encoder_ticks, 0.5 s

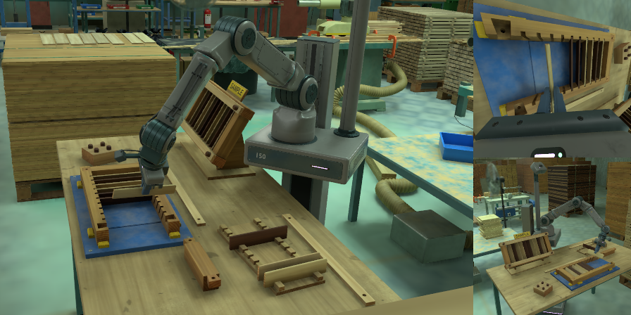R joints 15 52 -2 84 -32 61 47, 558 -256 128, -32 -41 -85, -59 -61 52, 6. Torso joints 613. Base. Camera 1730 534 754, -86 -38 -35, -42 91 4
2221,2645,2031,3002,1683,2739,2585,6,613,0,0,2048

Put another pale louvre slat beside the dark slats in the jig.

2253,2702,1990,2963,1655,2721,2562,0,613,0,0,2048
